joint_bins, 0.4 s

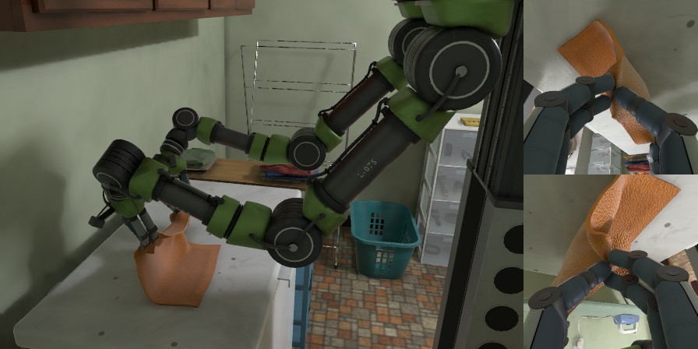R joints -4 35 70 45 -84 160, 650 -45 991, -34 41 -85, -77 -64 0, 0, tips 0 -8 145, 12 6 146, -12 -1 144. L joints 4 30 85 36 -89 159, 648 156 1005, -19 -28 -94, 84 -54 -1, 0, tips 0 12 145, 12 -5 146, -12 -6 147. Torso joints 672. Base. Camera 225 953 1496, 18 -92 -36, -98 -20 2

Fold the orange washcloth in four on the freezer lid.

128 138 97 130 143 113 0 128 128 128 128 128 128 128 128 128 127 132 108 128 141 119 0 128 128 128 128 128 128 128 128 128 128 128 128 128
